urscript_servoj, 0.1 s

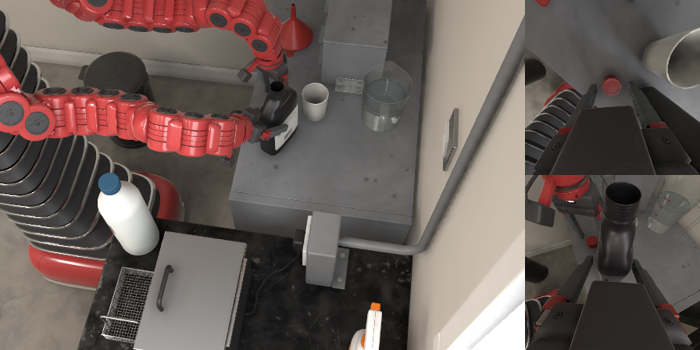R joints 37 9 -31 20 -8 -35 -74, 669 -7 124, 33 67 -67, 89 -45 -1, 73. L joints -29 15 21 16 30 -36 65, 662 132 38, 9 -1 -100, 82 -56 8, 59. Torso joints 815. Camera 855 -813 1351, -13 47 -88, 98 18 -5
servoj([0.6444, 0.1525, -0.5432, 0.3438, -0.1437, -0.6028, -1.2947]) # right
rq_move(22) # right
servoj([-0.5000, 0.2661, 0.3622, 0.2714, 0.5193, -0.6250, 1.1310]) # left
rq_move(68) # left
set_torso([0.815])

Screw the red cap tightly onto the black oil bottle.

servoj([0.6175, 0.1650, -0.5291, 0.3203, -0.1064, -0.5696, -1.2407]) # right
servoj([-0.5309, 0.3092, 0.3401, 0.2011, 0.4019, -0.6047, 1.0390]) # left
